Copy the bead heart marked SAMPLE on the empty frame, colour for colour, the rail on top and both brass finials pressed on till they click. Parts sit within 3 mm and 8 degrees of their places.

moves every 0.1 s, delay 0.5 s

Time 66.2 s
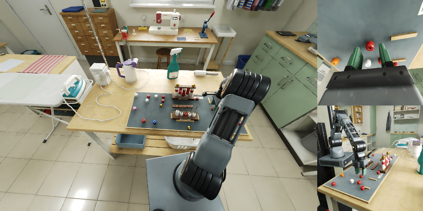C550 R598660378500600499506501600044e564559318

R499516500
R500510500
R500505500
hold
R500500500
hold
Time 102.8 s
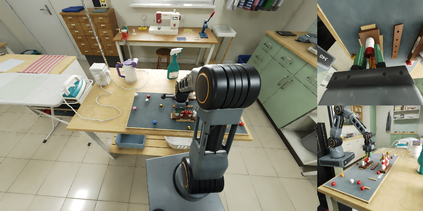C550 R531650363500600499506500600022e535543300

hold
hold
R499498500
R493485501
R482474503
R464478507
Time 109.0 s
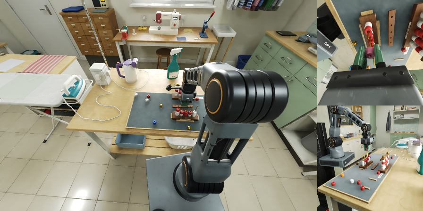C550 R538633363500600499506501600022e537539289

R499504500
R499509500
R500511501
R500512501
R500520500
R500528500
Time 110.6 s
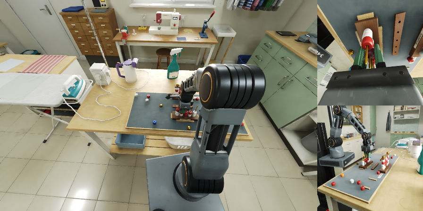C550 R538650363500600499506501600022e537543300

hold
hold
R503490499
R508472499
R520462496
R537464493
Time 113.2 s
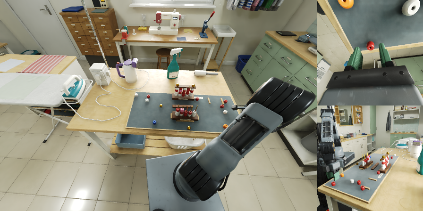C550 R633658347499600500506501600044e579559304

hold
hold
hold
R500508500
R500516500
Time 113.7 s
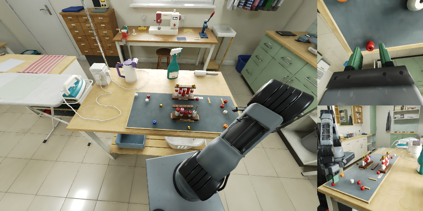C550 R634660347499600500506500600044e580560304

R500515500
R500510500
R499505500
hold
R500500500
hold
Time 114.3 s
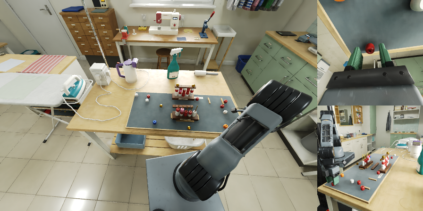C550 R634663347499600499506501600044e581561305

R500500500500500500460
R500500500500500500460
R500500500500500500460
hold
R500500500500500500460
R500500500500500500466
hold
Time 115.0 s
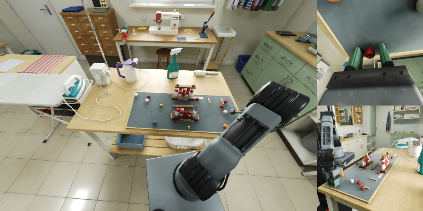C550 R634666347499600500506501600044e582562306

hold
R499497500
R495480501
R488462502
R472456505
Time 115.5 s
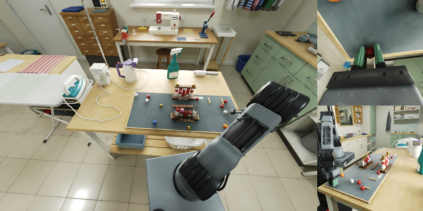C550 R634666347499600500506500600022e582562306

R457459508
R448465509
R443470510
R441475510
R439479511
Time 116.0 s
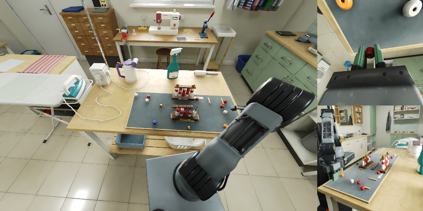C550 R630655348500600500506500600022e578558304

R438482511
R438484511
R437487511
R436490511
R437494511
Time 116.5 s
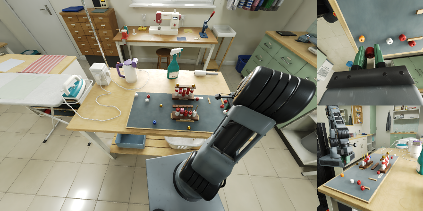C550 R600637353500600500506500600022e557544296

R440498511
R451504509
R464508506
R480509504
R492507502
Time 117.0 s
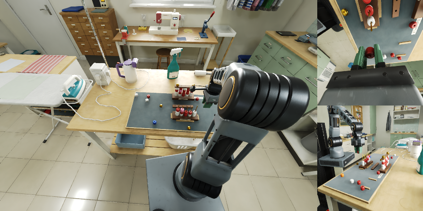C550 R565630359501600499506501600022e543539288

R498505501
hold
R499501500
hold
hold
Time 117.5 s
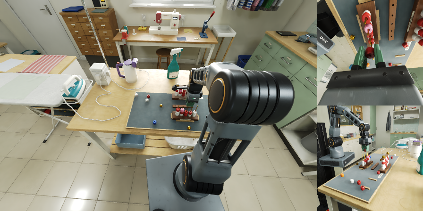C550 R545632363500600499506501600022e539539289

hold
R501504500
R501508500
R500510500
R500512500
R500520500
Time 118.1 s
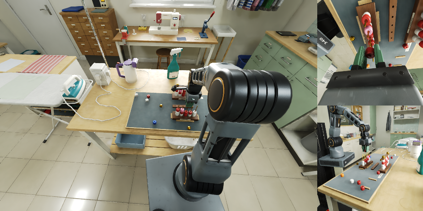C550 R545633363500600499506501600022e538539290

R500527500
R500526500
R500521500
R500511500
hold
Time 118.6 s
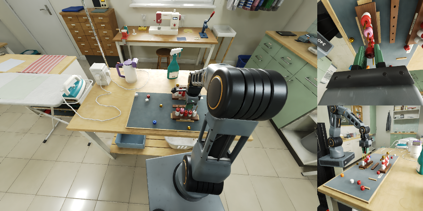C550 R545638363500600499506501600022e539540292

hold
hold
R500500500500500500522
hold
hold
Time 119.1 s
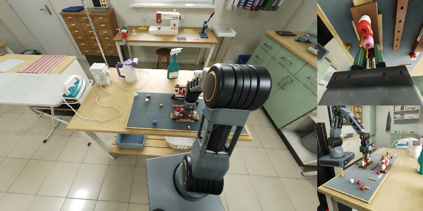C550 R545650363500600499506501600022e539543299

hold
hold
hold
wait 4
R500497500
R501481500
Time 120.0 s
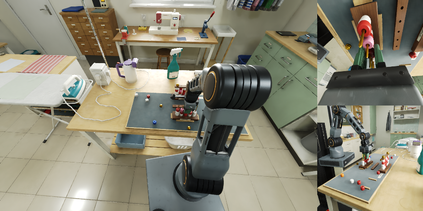C550 R545649363500600499506501600029e539542299

R505465501
R517459505500499500500
R531463509500497500500
R544479513500496500500
R553495516499495500500
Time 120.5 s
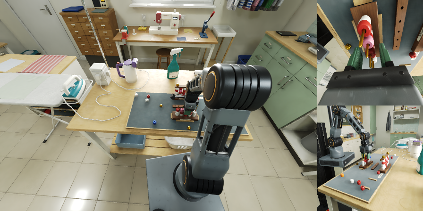C550 R545648362500600499506501600044e539542297

R556509517499495500500
R556517517500495499500
R555522516500495499500
R553526516500496499500
R552529516501496499500
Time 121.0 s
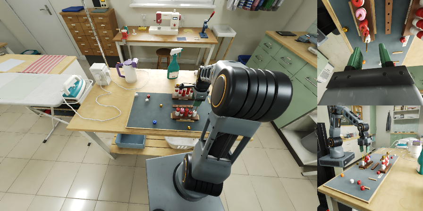C550 R561631367499600500501500600044e544541296

R551531515501495500500
R548532514500495500500
R543531513500496499500
R533526510
R522520506
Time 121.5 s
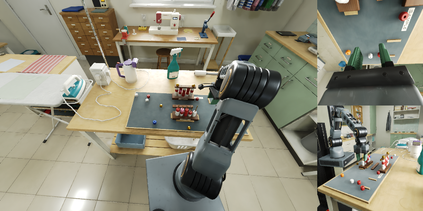C550 R588640376499600499493501600044e555549308

R512513503
R505507502
R502503501
R501502501
hold
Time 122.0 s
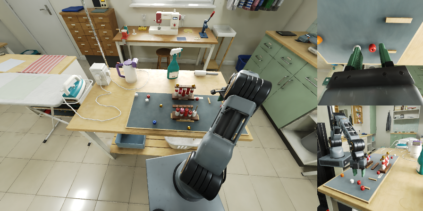C550 R612656383499600499486501599044e570566320

hold
hold
R500508500
R500516500
R500516500
